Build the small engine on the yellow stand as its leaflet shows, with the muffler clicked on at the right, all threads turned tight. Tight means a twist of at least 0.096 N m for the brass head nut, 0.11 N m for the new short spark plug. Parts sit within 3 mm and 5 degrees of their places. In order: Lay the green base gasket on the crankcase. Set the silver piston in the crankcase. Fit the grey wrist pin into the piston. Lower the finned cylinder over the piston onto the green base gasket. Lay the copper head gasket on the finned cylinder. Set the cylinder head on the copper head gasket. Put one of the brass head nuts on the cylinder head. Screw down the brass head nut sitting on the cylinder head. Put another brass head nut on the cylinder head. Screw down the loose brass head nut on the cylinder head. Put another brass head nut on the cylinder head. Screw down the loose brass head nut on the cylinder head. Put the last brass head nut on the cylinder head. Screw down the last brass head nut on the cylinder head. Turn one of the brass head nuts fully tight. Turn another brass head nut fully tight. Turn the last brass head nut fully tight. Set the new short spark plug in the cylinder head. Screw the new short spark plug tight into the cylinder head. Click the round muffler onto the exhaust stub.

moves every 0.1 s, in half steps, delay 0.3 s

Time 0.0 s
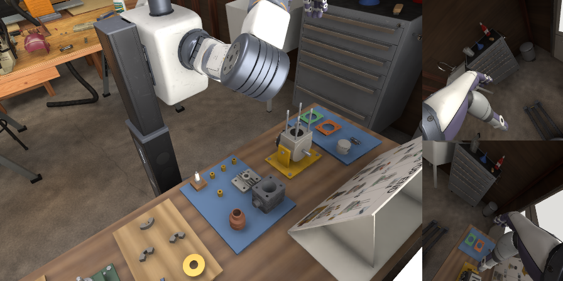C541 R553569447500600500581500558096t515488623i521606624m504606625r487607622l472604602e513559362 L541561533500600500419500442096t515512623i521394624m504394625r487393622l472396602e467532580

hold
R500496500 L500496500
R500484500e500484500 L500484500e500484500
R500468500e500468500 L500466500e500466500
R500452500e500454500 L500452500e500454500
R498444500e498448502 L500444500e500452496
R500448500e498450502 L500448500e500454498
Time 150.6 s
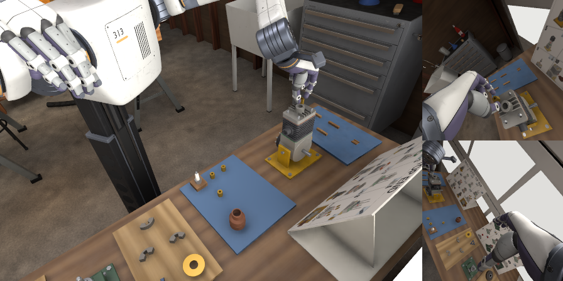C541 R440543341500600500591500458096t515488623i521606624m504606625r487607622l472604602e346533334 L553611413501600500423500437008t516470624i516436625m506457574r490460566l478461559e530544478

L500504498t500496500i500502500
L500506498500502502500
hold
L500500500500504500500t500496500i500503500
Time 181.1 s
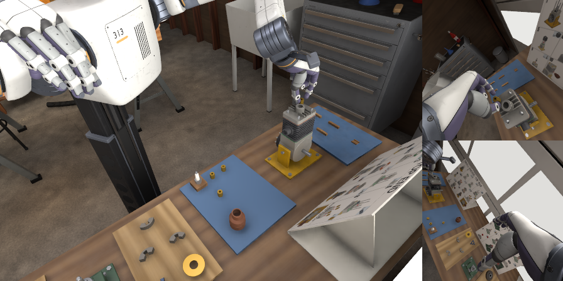C541 R440543341500600500591500458096t515488623i521606624m504606625r487607622l472604602e346533334 L553612413500600500421500438008t515470624i515436626m506458573r490460566l479461559e530543478

hold
hold
L500504500t500496501i501506500
L500504500500502500500
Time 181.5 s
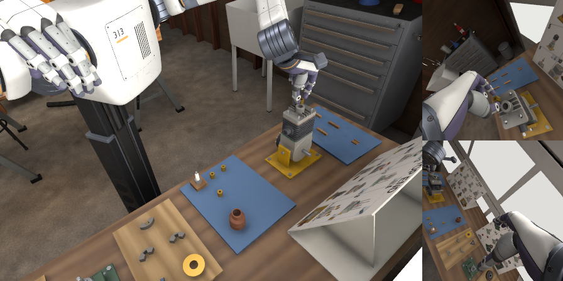C541 R440543342500600500591500458096t515488623i521606624m504606625r487607622l472604602e346533334 L553612413500600500423500437008t515470624i515437626m506457574r490460566l479461559e530543477

L498504500500504500500t500496500i501506500
Lt500494500i500501500
L498500500500506500500t500497499i501505499
L500500498500514500500t500492498i501511497m500500499r500500498l500500499
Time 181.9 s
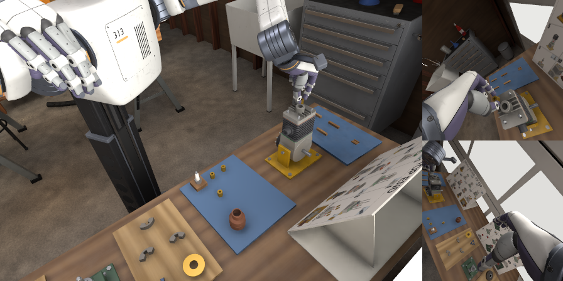C541 R440543342500600500591500458096t515488623i521606624m504606625r487607622l472604602e346533334 L553612413500600500422500438003t515467625i516440626m506457574r490460566l479461559e530543477

L500500500500550500500t500488495i502516494m500500497r500500497l501500497
L500500500500590502500t501486495i503517493r500500497e506484572
L500500502500610502500m500500497r500500497l501499497
L500500500498614500500i503515494m500500497r500500497e503496604
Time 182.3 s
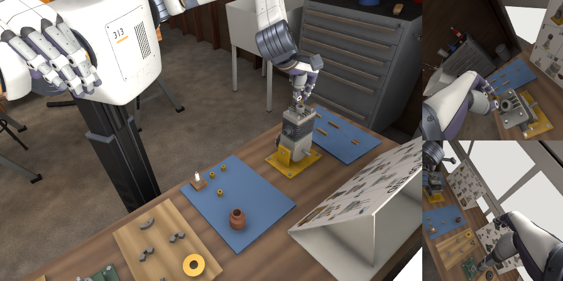C541 R440543341500600500591500458096t515488623i521606624m504606625r487607622l472604602e346533334 L553612413500600501409500458001t515465624i516441626m506457572r490460564l479461557e531542481

L500500500498616500500m500500497r500500497l500500498
L500500500498614500500m500500497r500500497l500500498e493508598
L500500500498604500500
L500500500500592500500m500500497r500499497l500499498e491500554
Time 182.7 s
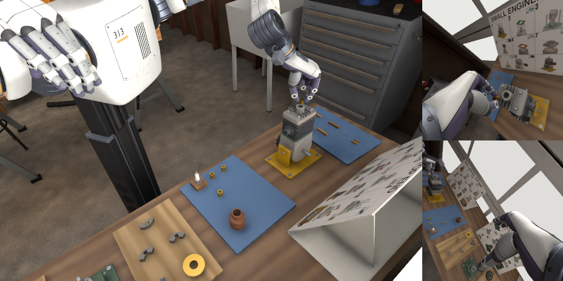C541 R440543342500600500591500458096t515488623i521606624m504606625r487607622l472604602e346533334 L553613413500600501407499538001t515466624i517442625m506456568r490460560l479461555e531541500

L500500500500586502500
L500500498498580502500m500500497l500499498
L502500498498574500500m500499498r500499499
L502498498498566500500
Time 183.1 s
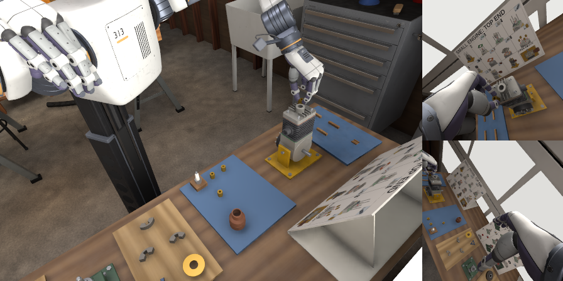C541 R440543342500600500591500458096t515488623i521606624m504606625r487607622l472604602e346533334 L553613413500600501443499582001t515465624i517442626m506456566r490459558l479460552e530542513

L500498498498542500500
Lt502485495m500499499r499499499l500499500
L500498498
hold
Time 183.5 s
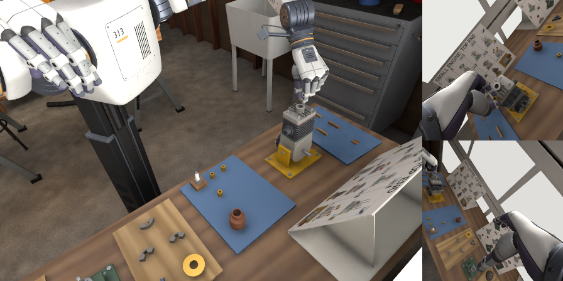C541 R440543342500600500591500458096t515488623i521606624m504606625r487607622l472604602e346533334 L553613413499600500483500599002t516466624i517442625m506455564r490459557l478459551e530549515

Lt501489497i501510497
L500498500502496500500t500497499i500503499
L500496500502486500500t500501500i500499500
L500494500500462498500t500503500i500497500
L500494500500440498500t500504500i500496500e496474496
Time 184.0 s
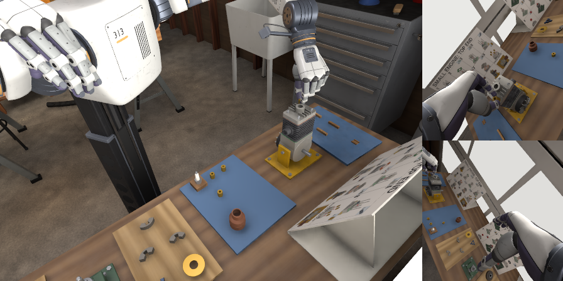C541 R440543342500600500591500458096t515488623i521606624m504606625r487607622l472604602e346533334 L553612413499600500482500598004t516467625i517441626m506455563r490458556l478458551e530549515

L498494500502430500500i500497500
L498496500502422500500t500501500m500501503r500500502l500501502
L500496498500414500500i499499500m500500504r501503503
L502498498498406500500i499499500m500501507r500502506l501502505
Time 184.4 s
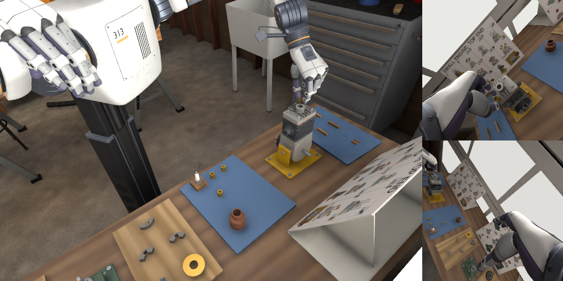C541 R440543342500600500591500458096t515488623i521606624m504606625r487607622l472604602e346533334 L553611413500600501445499583010t516471625i517438626m506455563r490458556l478458551e530544514

L502498498500396500500i499499500m500500503r500501504l500501504e506482424
L500500500502388500500m500502505r500500503l500500503
L500500500502382498500m500501504r500500502l500500502e501488390
L498504500502382500500m500501504r500500502
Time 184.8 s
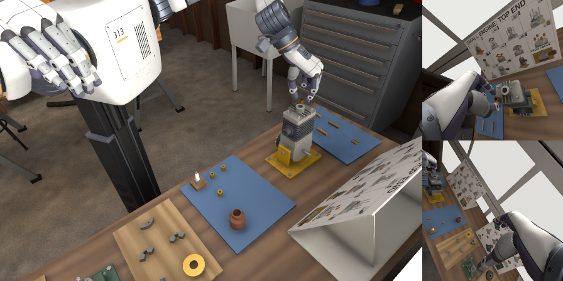C541 R440543342500600500591500458096t515488623i521606624m504606625r487607622l472604602e346533334 L553611413499600500404499529009t516471625i516436626m506456569r490460562l478460556e531541504

L500508500502382500500r500500502l501500502e493510392
L498510500502400500500m500499502r500500502
L498506500502442500500r500500502l500500501
Ll500501501
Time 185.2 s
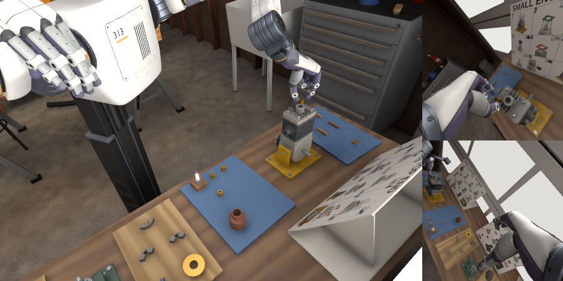C541 R440543341500600500591500458096t515488623i521606624m504606625r487607622l472604602e346533334 L553611413500600500413500450009t516471625i516436626m506457573r490460564l478460558e531541483

hold
hold
hold
L500504500t500496500i500504500
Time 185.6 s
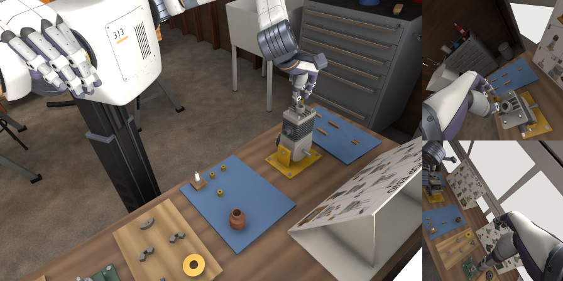C541 R440543342500600500591500458096t515488623i521606624m504606625r487607622l472604602e346533334 L553612413500600500423500437009t515471625i516436626m506456574r490460566l478461560e530542477

L500506500500502502500t499494500i500506500
L500504500500504502500i500506500
L500500500500504500500t500495500i500501500
L498500500500506500500t501496499i501505499
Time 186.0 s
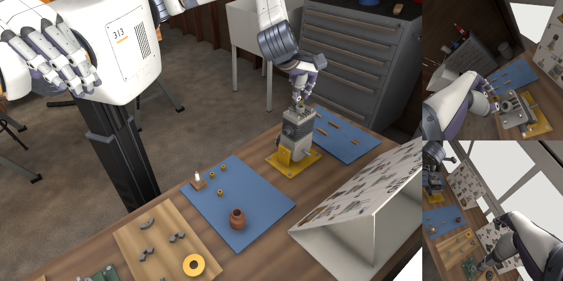C541 R440543341500600500591500458096t515488623i521606624m504606625r487607622l472604602e346533334 L553613413500600500422500437004t515467625i515440626m506456574r490460566l478461560e530543477

L498500500500514500500t501491497i502510497m500500497r500499498l501500498
L500500500500550500500t501486495i503516494r500500497
L502500500498590500500i503516494m500500497r500500497l501500497e506484572
L500500500498612500500m500500497r500500497
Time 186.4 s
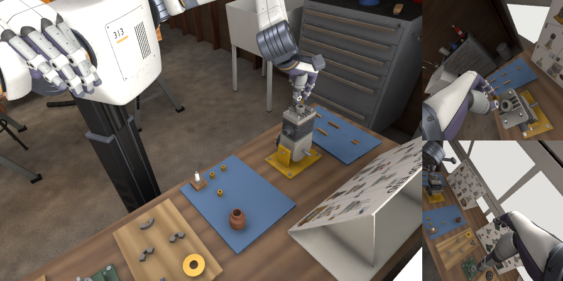C541 R440543341500600500591500458096t515488623i521606624m504606625r487607622l472604602e346533334 L553612413500600501417500444002t515465625i516440626m507456573r490460565l479461559e530542478

L500500500498614500500t502486495m500500497r500500497l501500497e503498602
L500500500500614500500i501514495m500500497r500500497
L500500498500614500500m500500497r500500497l500500498e493506596
L500500498498602500500t502486495m500500497r500499497l500500498
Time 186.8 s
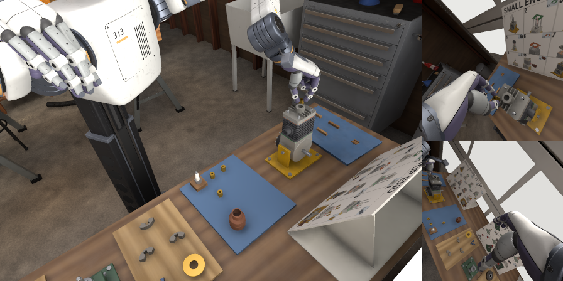C541 R440543342500600500591500458096t515488623i521606624m504606625r487607622l472604602e346533334 L553613413500600500400500508001t515465624i517441626m507456570r490460562l479461556e531541495

L500500500498590502500e491500554
L500500500500582502500m500500497r500499498l500499498
L502500498500576500500
L502500498498572500500
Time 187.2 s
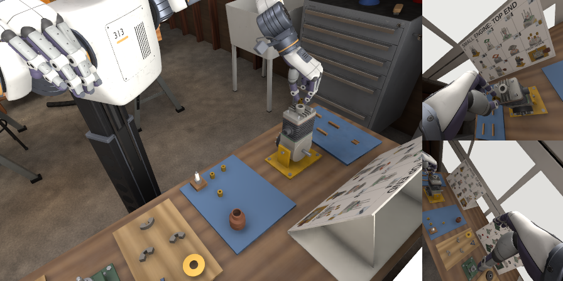C541 R440543342500600500591500458096t515488623i521606624m504606625r487607622l472604602e346533334 L553613413500600501431499572001t515465624i516441626m507456566r490459558l479461553e530542511

L500498498498568500500m500499498r499499499l500499499e508554512
L500498500498546500500
L502500500498520500500
Lr500498499l500499500
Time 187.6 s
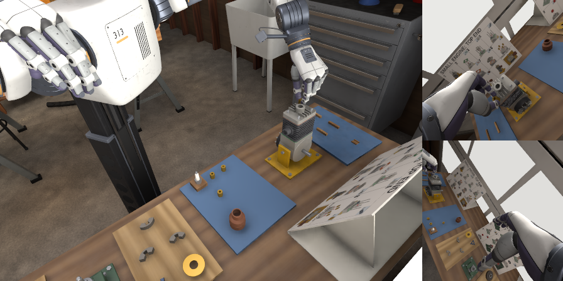C541 R440543342500600500591500458096t515488623i521606624m504606625r487607622l472604602e346533334 L553613413500600501476499597002t515466624i516442625m507455564r490459557l479460552e530548515

L500498498
Lt501488496i502510496r500499500
L500498500500496500500t500495499i500504499r500501500
L500496500502490500500t500501500i500499500l500501500
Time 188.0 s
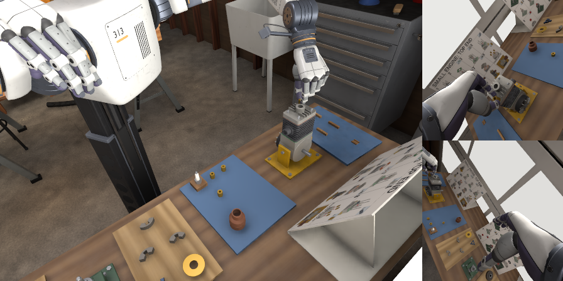C541 R440543342500600500591500458096t515488623i521606624m504606625r487607622l472604602e346533334 L553613413500600500485500599002t516466624i516442625m507455563r490457556l478458551e530551515

L500494500502468500500t500503500i499497500r500501500
L500494500502444500500t500504500i499496500
L498494500500430500500e496470492
L498496500500422500500t500501500i500497500m500500502r500501502l501501502
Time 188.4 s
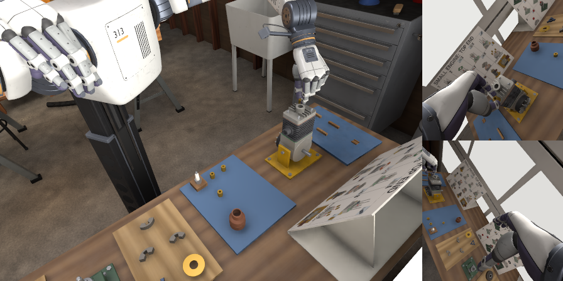C541 R440543341500600500591500458096t515488623i521606624m504606625r487607622l472604602e346533334 L553612413499600500470499595006t516469625i516440625m507455563r490458556l478459551e530548515

L500498500500416500500m500502507r500501506l501501503
L502498498500408498500t499500500m500501505r500501506
L500498498500398500500m500501507l501501505e508484426
L498500498502388500500m499500505r500500502
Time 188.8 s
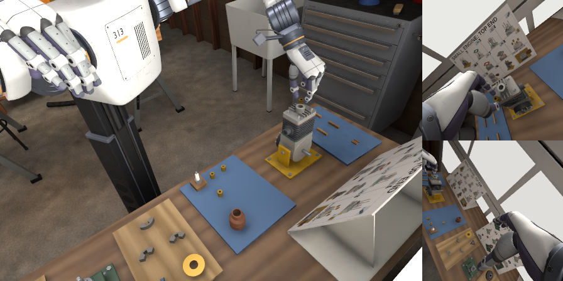C541 R440543342500600500591500458096t515488623i521606624m504606625r487607622l472604602e346533334 L553611414499600500424499565009t516470625i515436626m507456567r490459560l478460554e530543512

L500502498502384500500m499500505r500500502l500500504e503488392
L500504498502382500500r500500502l500500502
L500506500502382500500r500500502
L498508502502394500500r500500502e492518408
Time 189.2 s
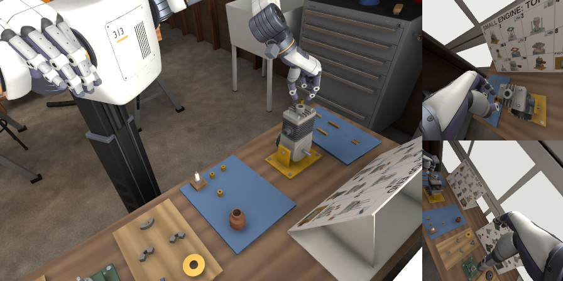C541 R440543341500600500591500458096t515488623i521606624m504606625r487607622l472604602e346533334 L553611413500600499400500493009t515471625i516436626m506457573r490460564l479461558e531541495

L498506502502432500500
L498502500
hold
hold
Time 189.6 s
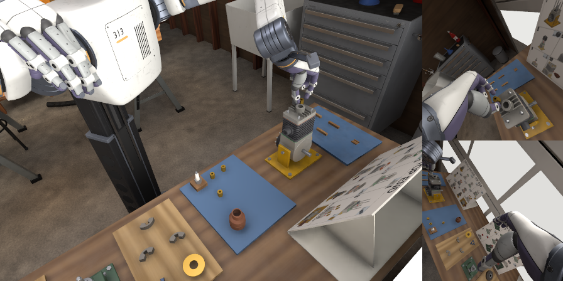C541 R440543341500600500591500458096t515488623i521606624m504606625r487607622l472604602e346533334 L553612413501600500421500438009t515471625i516436626m506456574r490460566l479461559e530543478

hold
L500502500t500498500i500502500
L500504500t500494500i500505500
L500506500500502502500i500506500
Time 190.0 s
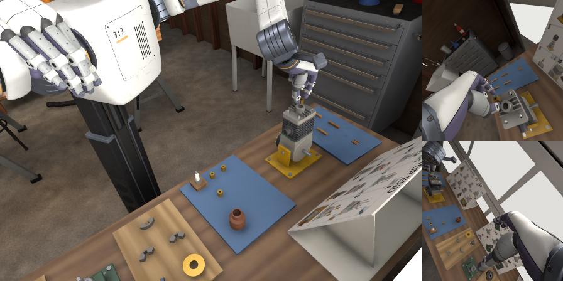C541 R440543342500600500591500458096t515488623i521606624m504606625r487607622l472604602e346533334 L553612413500600500422500437009t515471625i516436626m506456574r490460566l479461559e530543477

Lt500494500i500506500
L500502500500502500500t500499499i500502499
L500502500500506500500t500494498i501507498r500500499
L498502500500516500500t501488496i502512496m500500497r500500497l500500498
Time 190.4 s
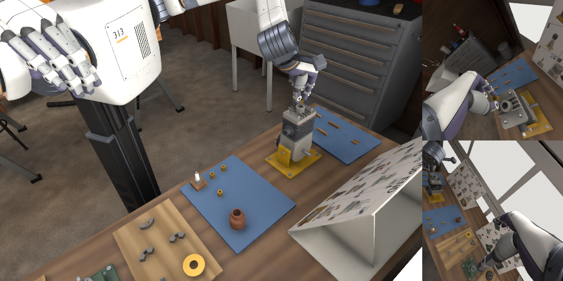C541 R440543341500600500591500458096t515488623i521606624m504606625r487607622l472604602e346533334 L553612413499600500422500438003t515466625i515440626m506456574r490460566l479461559e530544478

L500500500500550500500t501485495i502515494l501500497
L500500500500588500500m500500497r500500497e506484572
L500500500498610500500i503515495m500500497r500500497l501499497
L500500500498616500500m500500497r500500497e501492602
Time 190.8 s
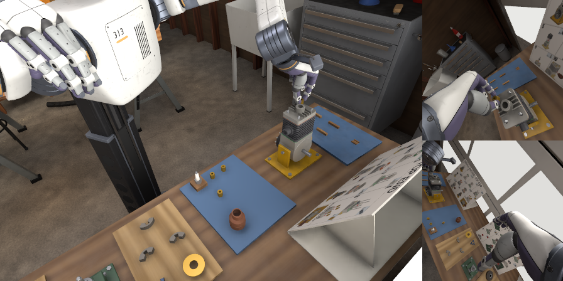C541 R440543341500600500591500458096t515488623i521606624m504606625r487607622l472604602e346533334 L553613413500600501413500451001t515465624i516441626m506456572r490460564l479461557e531543481

L500500500498616502500i502514495m500500497r500500497l500500498
L500500500500614502500m500500497r500500497l500500498
L500500500500604500500e492510578
L500500500498594500500t502486495m500500497r500499498l500499498e491500552
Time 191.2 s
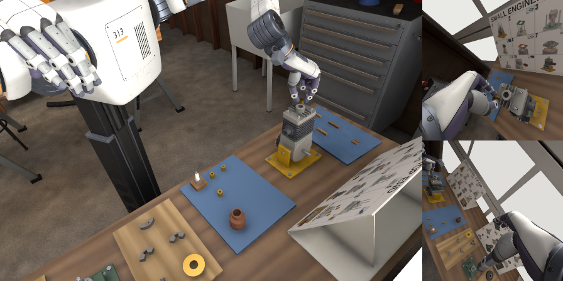C541 R440543342500600500591500458096t515488623i521606624m504606625r487607622l472604602e346533334 L553613413499600500404499528001t515465624i516441626m506456568r490460560l479460554e531542501

L502500500498586502500
L502500500498578502500m500500497r499499498l500499499
L502500498498574500500
L502500498498566500500
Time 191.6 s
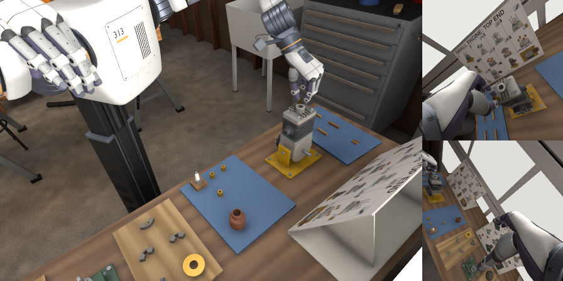C541 R440543342500600500591500458096t515488623i521606624m504606625r487607622l472604602e346533334 L553613413499600501449499586002t515465624i516441625m506456565r490459557l479459552e530543513

L500500498498542500500m500499499r500498499l500499499
hold
hold
L500498498t501486496i502512496
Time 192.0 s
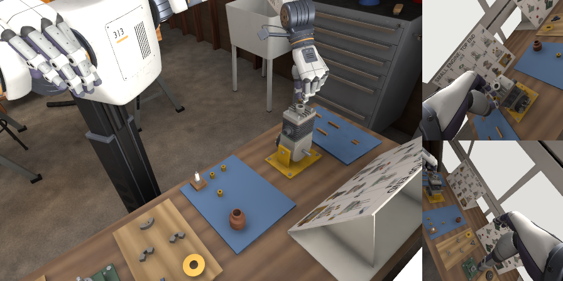C541 R440543342500600500591500458096t515488623i521606624m504606625r487607622l472604602e346533334 L553613413499600500484500599002t516466624i516442625m506455563r490458556l478458551e530550515

L500498500502496500500t500493498i501506498
L500496500502488500500t500501500i500499500
L500496500500466500500t500502500i500498500
L500494500500442500500t500504500i499496500
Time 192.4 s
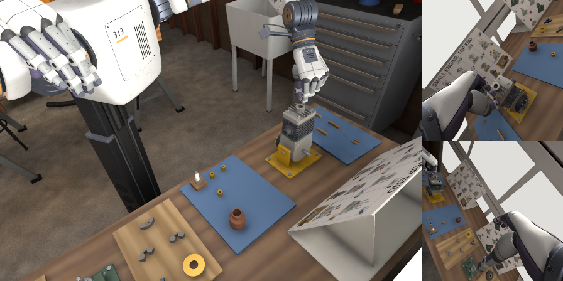C541 R440543342500600500591500458096t515488623i521606624m504606625r487607622l472604602e346533334 L553613413499600500483500599003t516466624i516442625m506455563r490457556l478458551e530550515

L498494500502430500500e498476490
L498494500502422500500m500500501r500501501l500500501
L500496498500416500500i500499500m500501505r500501502l500501501
L502498498500406498500m500502507r500502506l501502505e505478446
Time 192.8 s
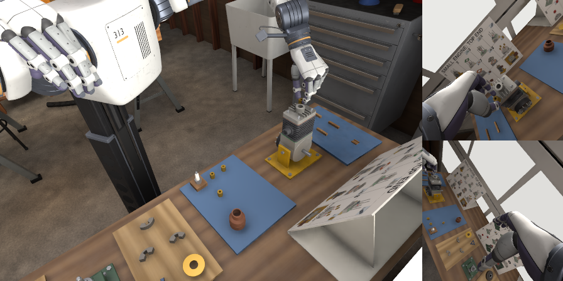C541 R440543342500600500591500458096t515488623i521606624m504606625r487607622l472604602e346533334 L553612413499600501451499587009t515470624i515438625m506455563r490457556l478458551e530544514

L502500498500396498500m500501504r500501504l501502506
L500500498502388500500m500502504e505482404
L500500498502384500500m500501504r500500502l500500503
L500502500502382500500l500500502
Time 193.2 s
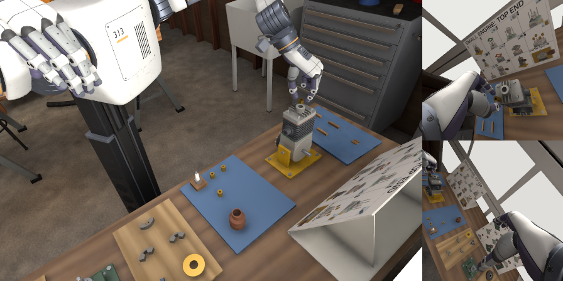C541 R440543342500600500591500458096t515488623i521606624m504606625r487607622l472604602e346533334 L553611413499600500405500531009t515470624i515437626m506457569r490459561l479460556e531541505

L500506500502384500500r500500502e495512396
L498508502502396500500m500499502r500500502l500500501
L498506500502438500500r500500502
L498504500502476502500r500500502
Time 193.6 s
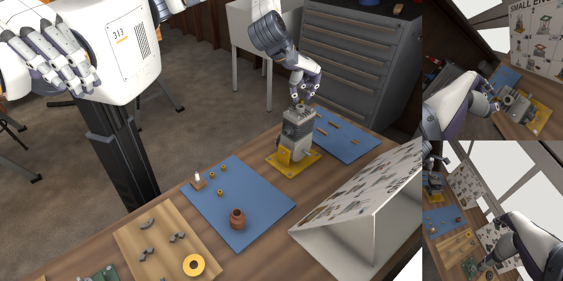C541 R440543341500600500591500458096t515488623i521606624m504606625r487607622l472604602e346533334 L553611413500600499408500460008t515470624i515437626m506458572r490459563l478460558e531542484

Ll501501501
Lr500501501
hold
Lt500497500i500503500
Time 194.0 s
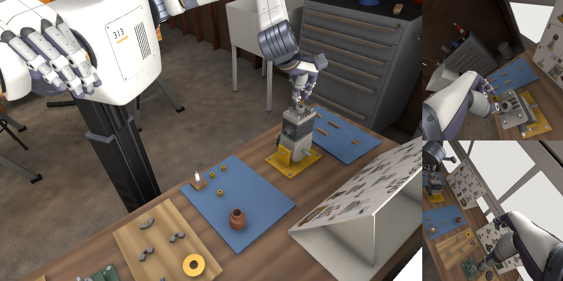C541 R440543342500600500591500458096t515488623i521606624m504606625r487607622l472604602e346533334 L553612413500600500423500437009t515470624i515437626m506457574r490459565l479461559e530543477

L500502500500502500500t500495500i501505500
L500504502t500495500i501505500
L500504502500502500500t500495500i500501500
L498504500500502500500t500498499i500503499
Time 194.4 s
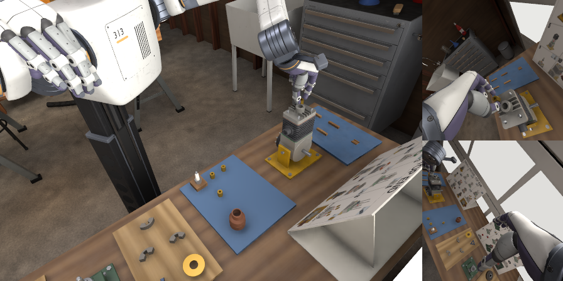C541 R440543341500600500591500458096t515488623i521606624m504606625r487607622l472604602e346533334 L553612413499600500422500437005t515468624i516439626m506457574r490460566l479461560e530543477

L498502498500506500500t501488496i502514495m500500499r500500499l500499498
L500502500500510500500t502478491i504524490m500500497r500500497l501500497
L500500500500534500500t502474489i505529487l501500497e501488524
L500500500500568500500m500500497r500500497l501500497
